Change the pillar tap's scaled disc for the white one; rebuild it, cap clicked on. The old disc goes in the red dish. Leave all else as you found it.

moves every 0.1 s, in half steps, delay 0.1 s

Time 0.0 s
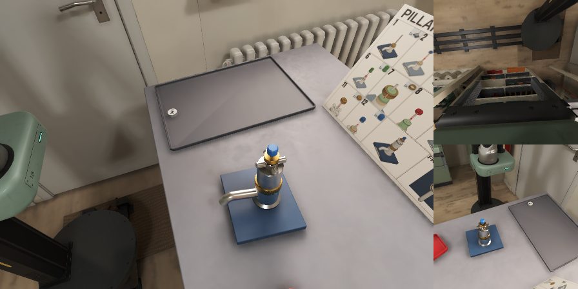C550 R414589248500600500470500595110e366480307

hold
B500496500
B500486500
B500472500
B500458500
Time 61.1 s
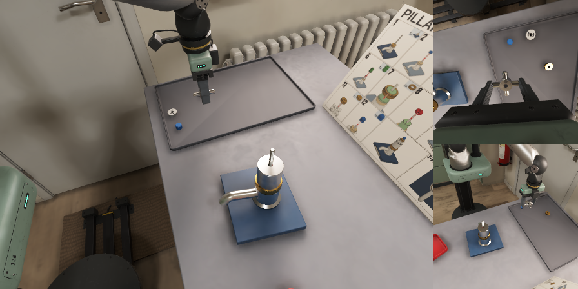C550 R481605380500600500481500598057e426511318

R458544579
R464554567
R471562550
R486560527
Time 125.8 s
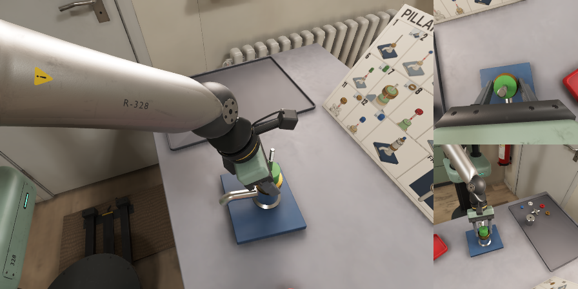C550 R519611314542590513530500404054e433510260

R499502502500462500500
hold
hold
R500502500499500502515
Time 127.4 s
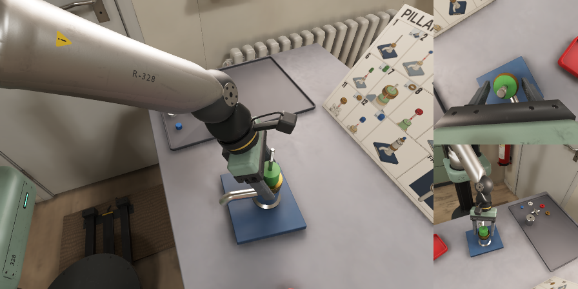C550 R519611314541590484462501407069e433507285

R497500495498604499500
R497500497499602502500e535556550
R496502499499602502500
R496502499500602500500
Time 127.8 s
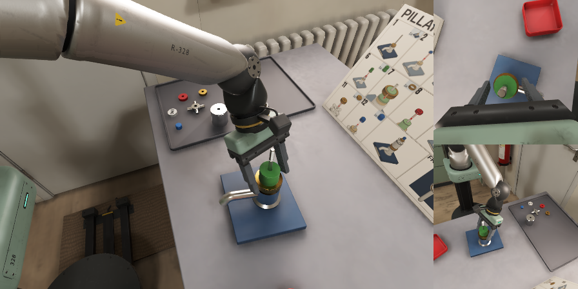C550 R518611313517590460408500461069e440518297

R495502503498600499500
R494500498499600502500
R496502501500600500500
R496502501500600500500
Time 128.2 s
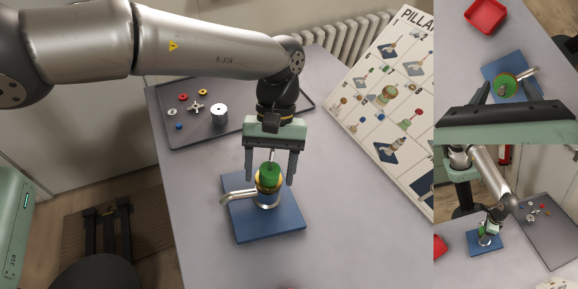C550 R517611313484590460407500536069e448535302

R497502503499588502500
R498500499499566502500
R498500499500540500500
R500500500500516500460
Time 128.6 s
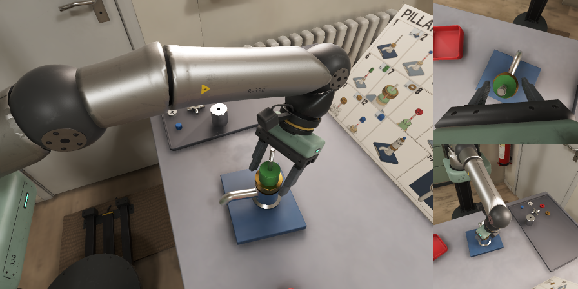C550 R516611313464590475443500582069e452547300

R500500500500504500460
R500500500500500500460
R500500500500500500490
R500500500500498500490
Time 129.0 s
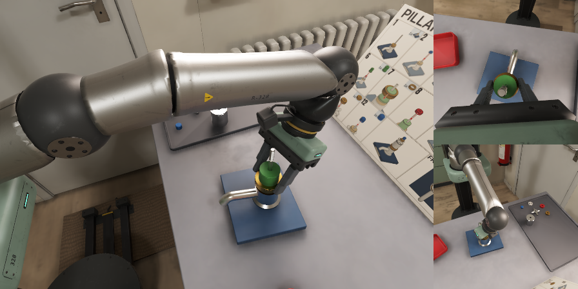C550 R517611313463590477446500584054e452548300

R500500500500486500490
R500500500500468500500
R501500498500444500500
R502500499500422500500e477436502
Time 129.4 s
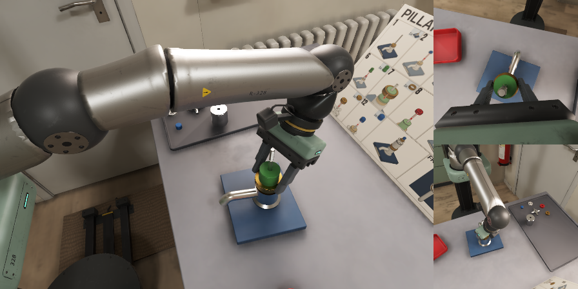C550 R517611313468590471433500574054e451542302

R503500497500410500500
R502500499500406500500
R504500499500406500500
R504500499500406500500
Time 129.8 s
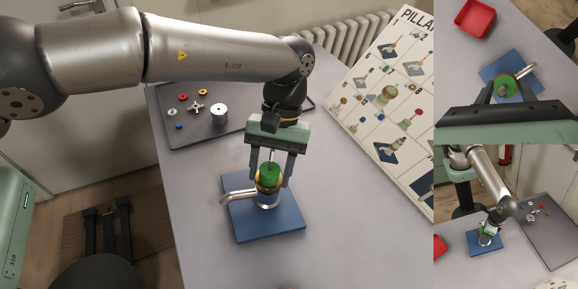C550 R517611313493590457401500515054e444526300

R504500499500406500500
R504500501500406500500
R504500501500406500500
R503498503500406500500e473454444
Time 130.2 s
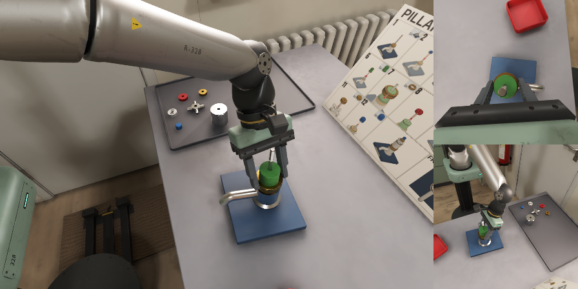C550 R518611313524590463416500446054e436512293

R503498503500408500500
R503496503502408501500
R501494502502418501500
R501496502500438500500
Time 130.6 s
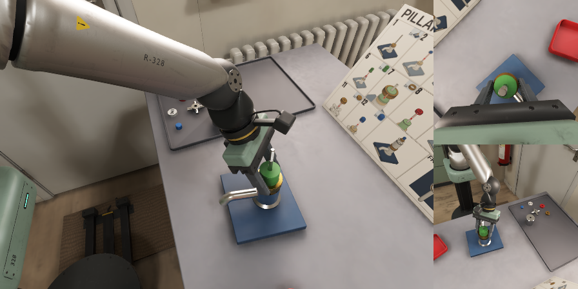C550 R519611313542590487471500404054e432505279

R501498502500462500500
hold
hold
hold
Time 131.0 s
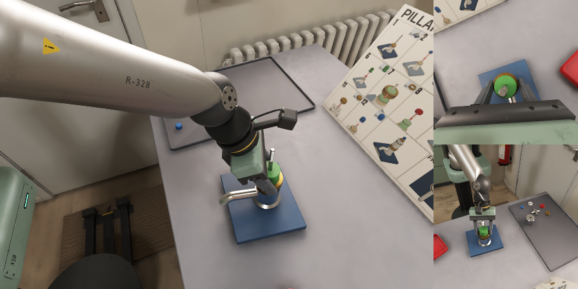C550 R519610314544590498494500400054e431505275

R500498500
R500486500
R500472500
R500450500
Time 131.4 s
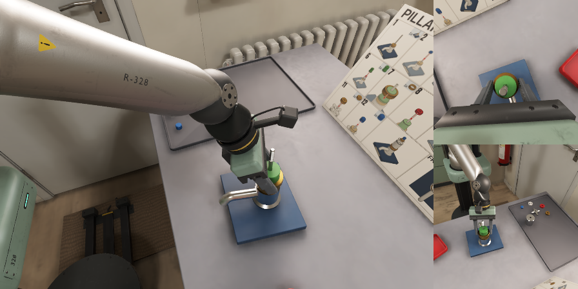C550 R519607314544590497494500400054e430504274

R500434500
R501424498
R500424500
R500424500
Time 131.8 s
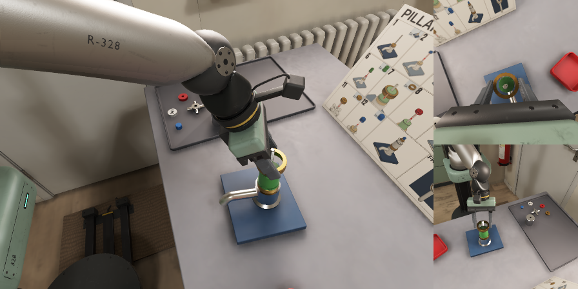C550 R519592314544590497494500400054e424499272

R499426504
R496432515500502500500
R492444535500506500500
R484474562500510500500
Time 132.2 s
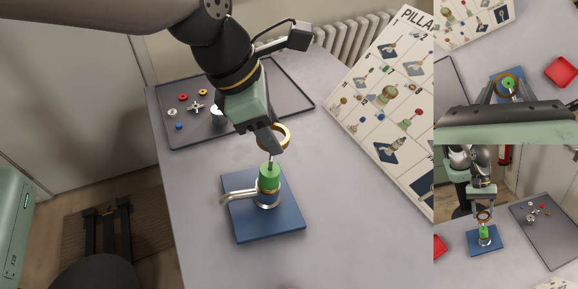C550 R518577318544590497492500400054e420495273

R478502583500512500500
R477522591498514499500
R477530593498516499500
R476536591500516500500
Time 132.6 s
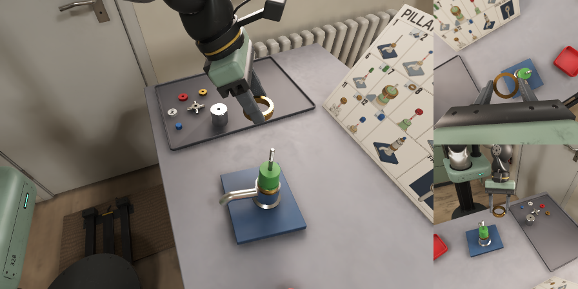C550 R513580337543590491481500402054e423497286

R476538591500514500500e525528557
R476540591500514500500e524534559
R476542589501514498500
R476542589501514498500
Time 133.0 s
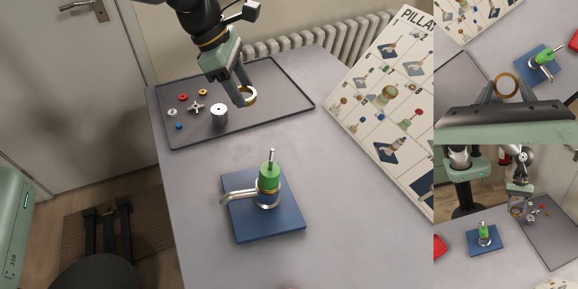C550 R507589357542590487470500405054e428505300

R476542589500514500500
R476544589500514500500
R476544589500514500500
R477544587500514500500
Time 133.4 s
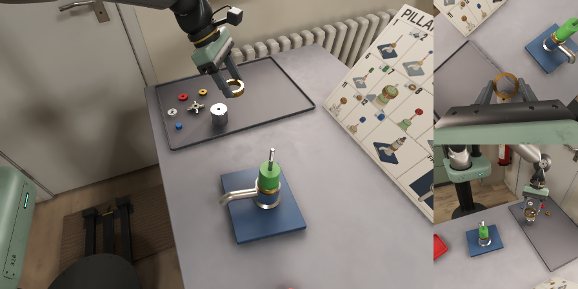C550 R502599376540590482460500408054e430516317

R477544587500514500500
R476544589501514498500
R477546587501512498500
R479554573500510500500
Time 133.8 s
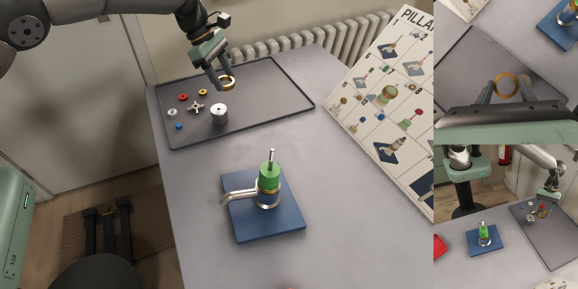C550 R497609396538590478450500413054e429531334

R486560554500508500500
R493562531
R497554512501502498500
R499538502
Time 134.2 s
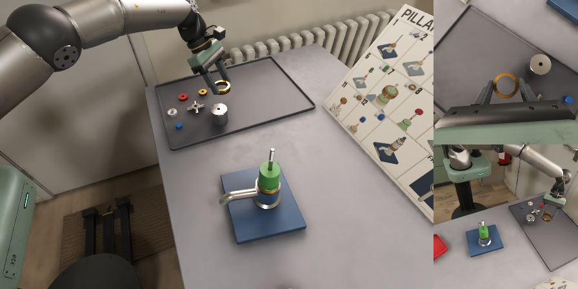C550 R495622404537590476447500415054e428545343

R500522500
R500510500
hold
hold
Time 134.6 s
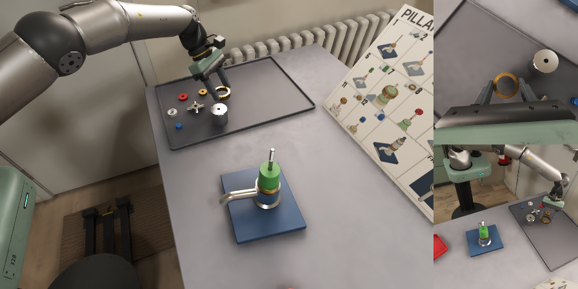C550 R495625404538590476447500415054e428546343

hold
R500508500
R500518500
R500524500
R500522500
R500518500
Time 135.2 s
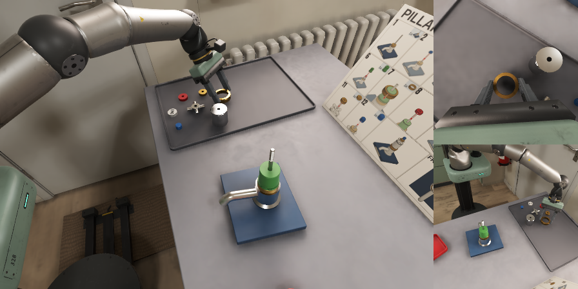C550 R495629404537590476446500416054e429549344

R499512502
hold
R500502500
hold
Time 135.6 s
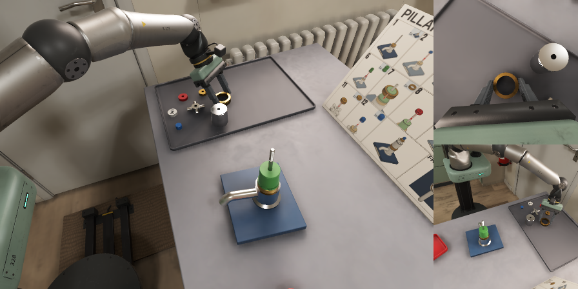C550 R495631404538590476447500415054e429549344

hold
R500502500502500501516
hold
hold
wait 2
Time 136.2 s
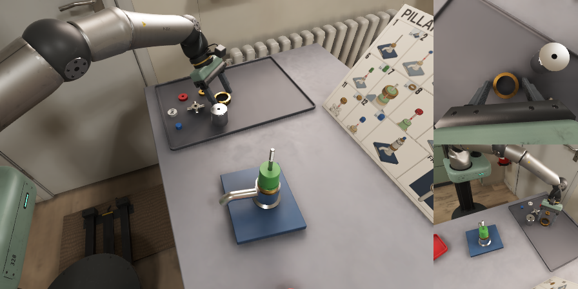C550 R495631404537590477447501415070e429549344

hold
R500488500
R500470500e504488495
R500444500e501474490
R502424494e500460487
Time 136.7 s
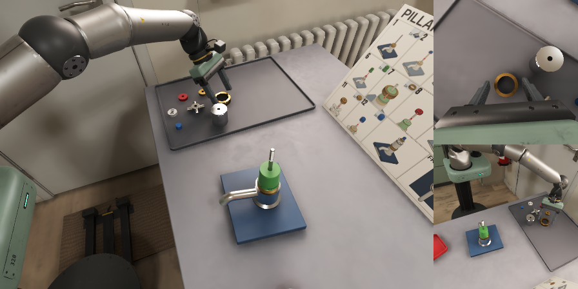C550 R495624404537590477447501415070e429546342

R505418474
R513426450
R521438427
R523448415
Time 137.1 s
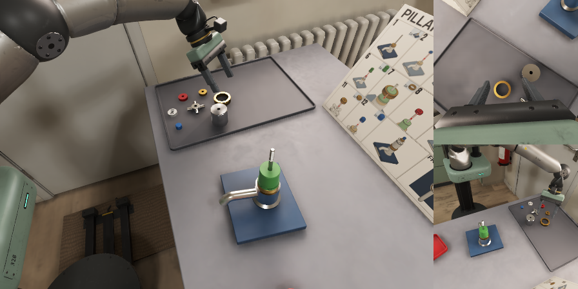C550 R498608394538590477447501415070e430531333

R524454411
R522456411
R522456411
R524456411
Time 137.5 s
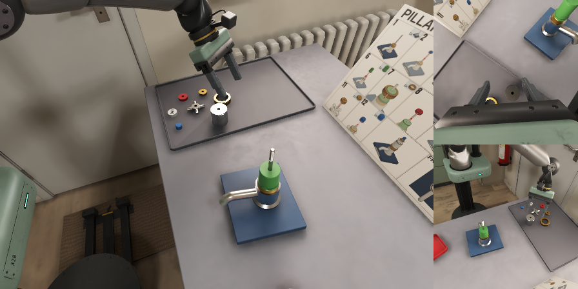C550 R503598374538590477447501415070e430516318

R524456411
R524456409
R523456409e493464438
R523456409498500501485e491468439
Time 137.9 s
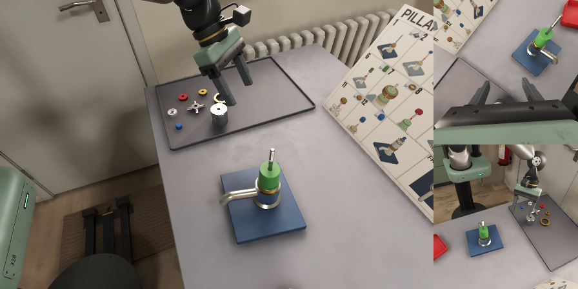C550 R508589354537590477447501415070e428507304

R524458409e487468444
R524460409
R525464407500502500500
R525468407
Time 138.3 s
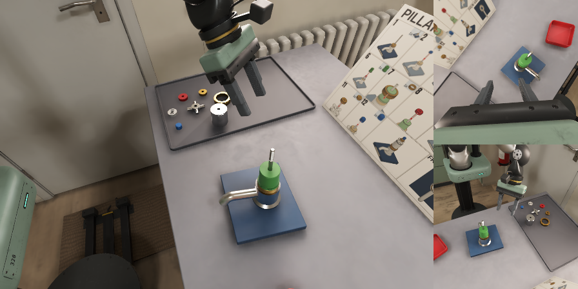C550 R513580334537590477446500416055e425500292

R523478409
R523490415
R519510437
R510530459
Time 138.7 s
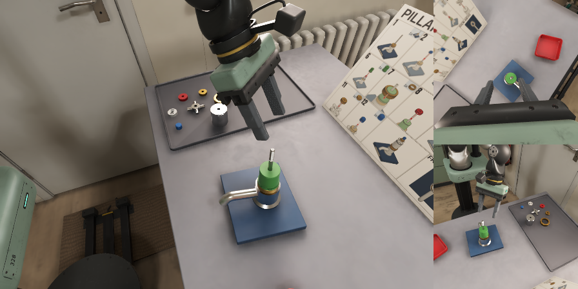C550 R518578316537590477446500416055e423497284

R504530478
R502520492
R500510500
hold
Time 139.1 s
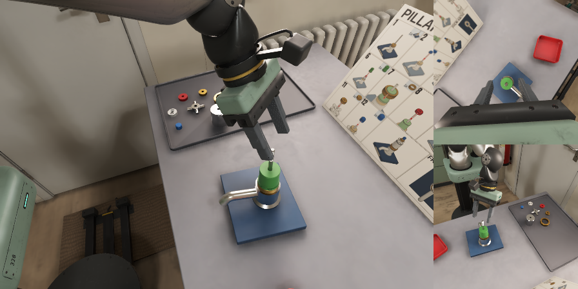C550 R519583313537590476446500416055e424498283

R500500500
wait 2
R500512500
R500528500
R500552500
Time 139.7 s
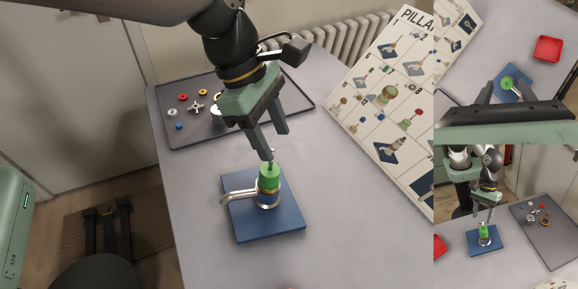C550 R519585313537590476446500416055e425499283

R500568500
R499570502
R500560500
R500548500e519520499
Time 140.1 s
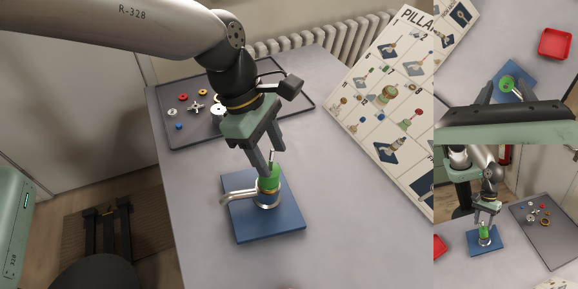C550 R519598313537590476446500416055e430503285

R500536500
R500524500
R499514502
hold
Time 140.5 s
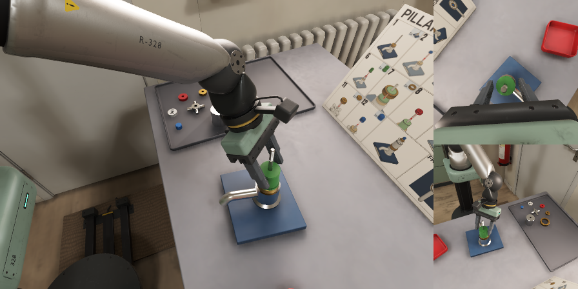C550 R519605313537590476446500416055e432506285

hold
R500500500500500500460
R500500500500500500460
R500500500500500500460
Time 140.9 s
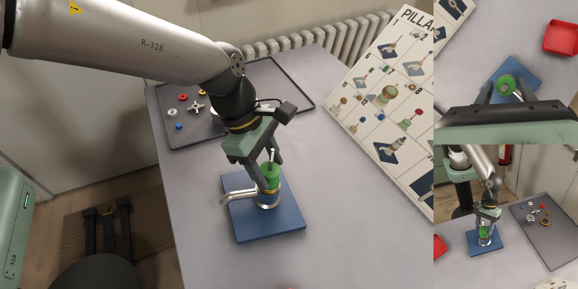C550 R519606313537590476446500416039e432506285

R500502500500500500490
R500500500500500500490
R500500500500500500490
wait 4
R500488500
R500472500
R500448500
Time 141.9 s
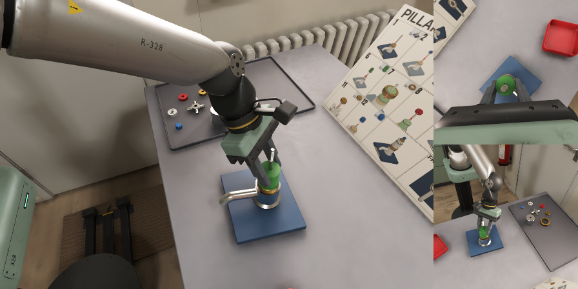C550 R519604313537590476446500416038e431505285

R500432500
R501424498
R501424498
R500424500
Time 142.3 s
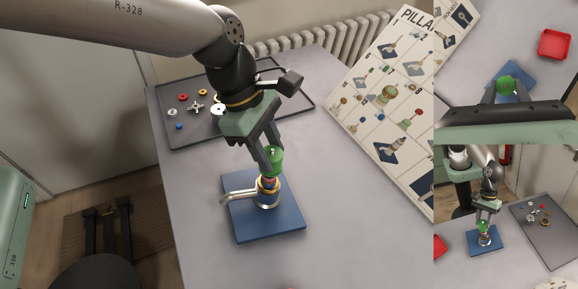C550 R519589313537590476446500416038e426500283

R501424504
R499430518
R498444537
R497476566
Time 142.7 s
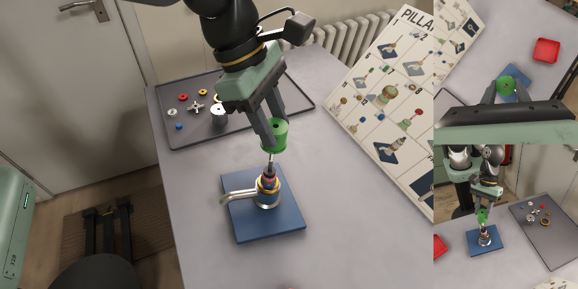C550 R518574316537590477446500416038e423497284

R496506591
R496530599
R495540596
R495548594
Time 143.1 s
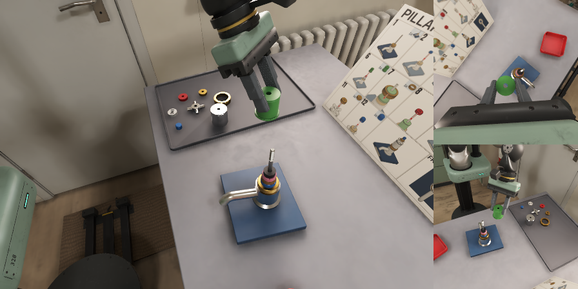C550 R517576335537590476446500416038e428503296

R496552593e530548553
R496556591
R497558589
R495558590
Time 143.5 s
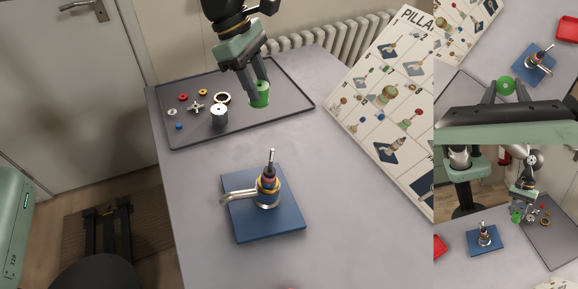C550 R517588355537590476446500416038e434515309

R495560588
R496560586
R496560584
R497566574
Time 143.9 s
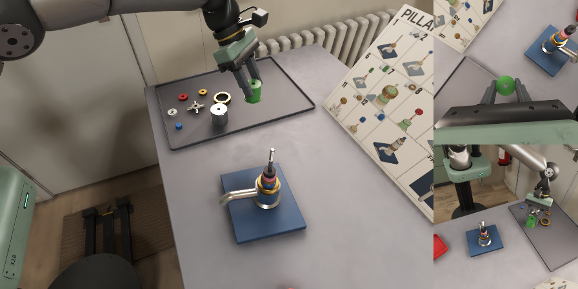C550 R515601375537590476446500416038e436530324

R497572560
R498566535
R499556512
R500540500
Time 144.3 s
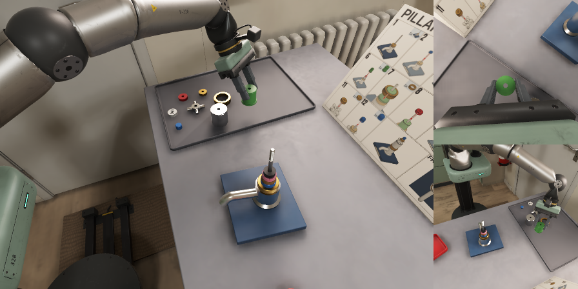C550 R515615386537590476446500416038e437543332

R500526500
R500510500
hold
R501500498
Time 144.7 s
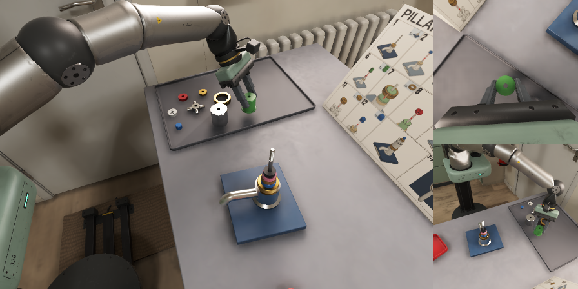C550 R515620386537590476446500416038e437544332

hold
hold
hold
R500510500
R500520500
